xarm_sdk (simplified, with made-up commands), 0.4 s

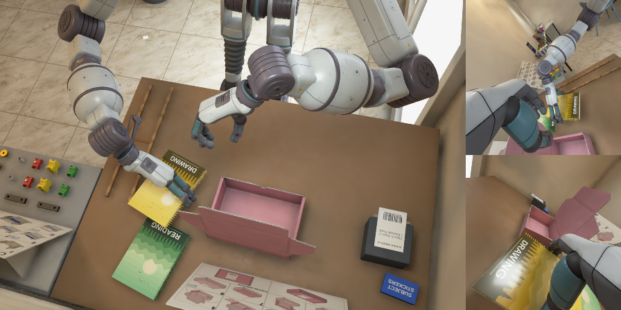R 673 -86 874, 8 7 -99, 29 95 9, 119, tips 22 -28 144, 30 144 145, 6 143 147. L 597 89 1140, 20 2 -98, -32 95 -4, 38, tips 21 -29 153, 30 -87 154, 6 -87 155. Base. Camera 1055 334 2087, -40 -19 -90, -28 96 -8
right.set_servo_cartesian([673.4, -86.3, 873.6, 174.7, 3.0, 162.7])
right.set_gripper_position(850)
right.move_thumb(21.7, -27.8, 143.7)
right.move_index(30.3, 144.2, 144.9)
right.move_middle(5.8, 142.7, 146.6)
left.set_servo_cartesian([597.4, 88.9, 1139.9, -177.7, 11.2, -161.1])
left.set_gripper_position(274)
left.move_thumb(21.3, -28.5, 153.0)
left.move_index(29.5, -87.4, 154.3)
left.move_middle(5.6, -87.3, 154.6)
base.move(0.0, 0.0, 0.0)

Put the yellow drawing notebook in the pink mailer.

right.set_servo_cartesian([658.1, -88.9, 905.1, 167.0, -10.0, 154.5])
right.move_thumb(21.7, -11.1, 149.6)
right.move_index(29.1, 129.2, 150.1)
right.move_middle(5.8, 135.7, 147.9)
left.set_servo_cartesian([594.9, 84.2, 1156.7, -174.0, 21.5, -172.9])
left.set_gripper_position(276)
left.move_thumb(21.4, -28.6, 152.6)
left.move_index(29.5, -87.9, 154.6)
left.move_middle(5.6, -87.2, 154.6)
